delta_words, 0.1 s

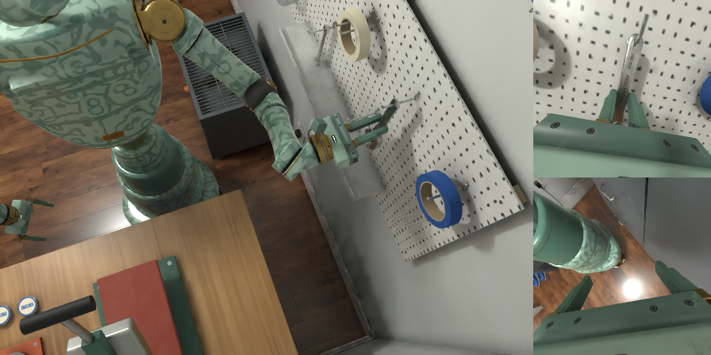R -778 1482 346, 47 88 5, -13 12 -98, 110. L 248 861 420, 93 -16 34, 34 -1 -94, 21. Camera 2252, 0 95 33, 100 0 0

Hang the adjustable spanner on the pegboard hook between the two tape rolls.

R right 0 L right 2 away 1 tipaway 0 close 21
